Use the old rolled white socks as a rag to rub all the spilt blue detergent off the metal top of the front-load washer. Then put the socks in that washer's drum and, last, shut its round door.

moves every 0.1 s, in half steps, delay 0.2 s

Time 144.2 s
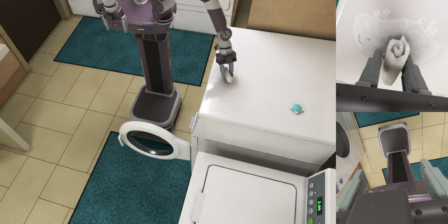C555 R416739555499600500405499531094e394648611 L559780497511589456598499521036e521675554

L443506506
L459504522
L483506537
L510506546
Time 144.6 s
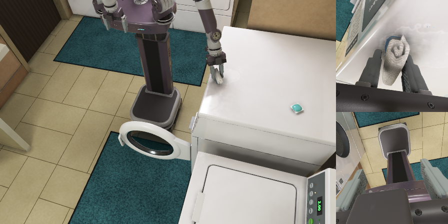C555 R416739555499600500405499531094e394648611 L548780498510589455598499521036e514673555

L532504543
L550504534
L564504524
L569506519
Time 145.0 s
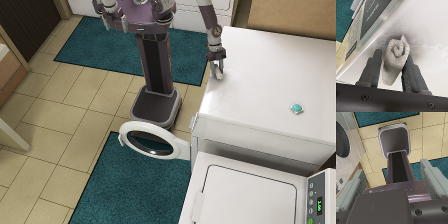C555 R416739555499600500405500531094e394648611 L553780506510589455598500521036e518673560

L570504517
L570504517
L570504517
L566504518
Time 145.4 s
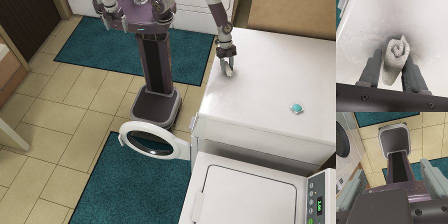C555 R416739555499600500405500530094e394648611 L568780510509589456598500521036e526675562

L562506517
L554506514
L546506514
L537504510
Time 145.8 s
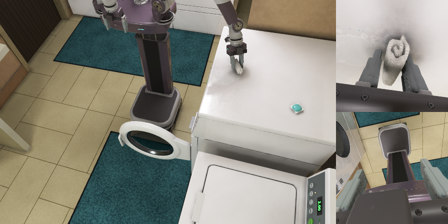C555 R416739555499600500405500530094e394648611 L581780513510589456598500521036e533680564

L523504506
L514504503
L507504504
hold
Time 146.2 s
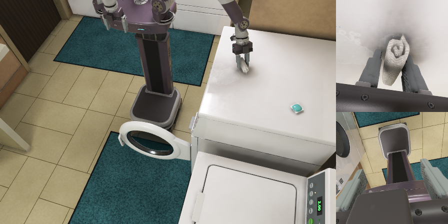C555 R416739555499600500405499530094e394648611 L586780515510589456598500521036e536682565

hold
hold
hold
hold
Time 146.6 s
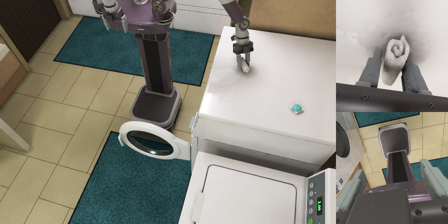C555 R416739555499600500405499531094e394648611 L587780515510589456598500521036e536682565

hold
hold
L497506501
L492506504
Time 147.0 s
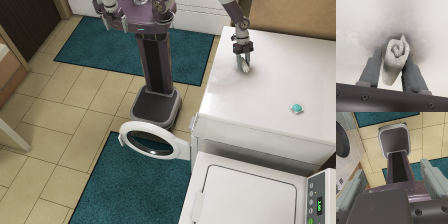C555 R416739555499600500405499530094e394648611 L587780515510589456598500521036e536682565

L485504506
L473506512
L458506517
L447506518
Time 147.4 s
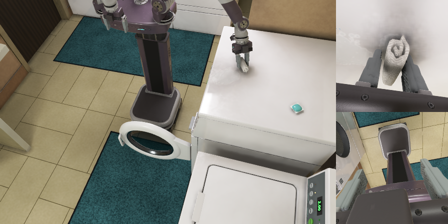C555 R416739555499600500405499530094e394648611 L585780516511589456598499521036e534680565

L440506514
L437506506
L434506496
L432506489
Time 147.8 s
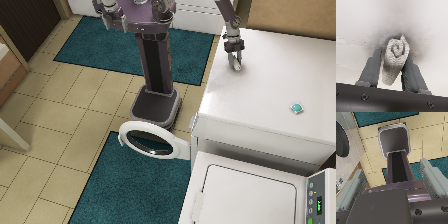C555 R416739555499600500405499531094e394648611 L573780518511589456598499521036e528675566

L431506485
L435506486
L441506488
L451506490
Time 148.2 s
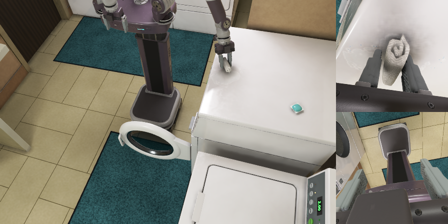C555 R416739555499600500405499530094e394648611 L560780516511589456598499521036e521672565

L459506490
L468504493
L480504495
L488504498
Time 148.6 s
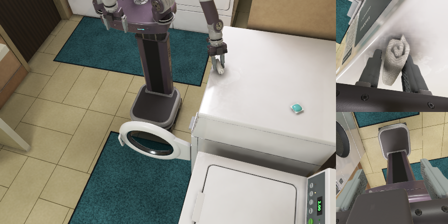C555 R416739555499600500405499530094e394648611 L552780514510589456598499521036e516671564

hold
hold
hold
hold
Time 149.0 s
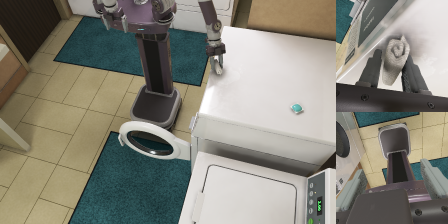C555 R416739555499600500405499531094e394648611 L551780513510589456598499521036e515671564

hold
hold
hold
hold
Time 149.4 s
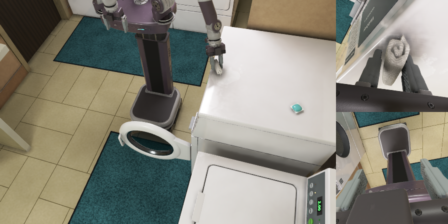C555 R416739555499600500405499531094e394648611 L551780513510589456598499521036e515671564

hold
hold
R497502495498496499500 L486502497500502500500
R496506486496492499494 L473498493502506501500
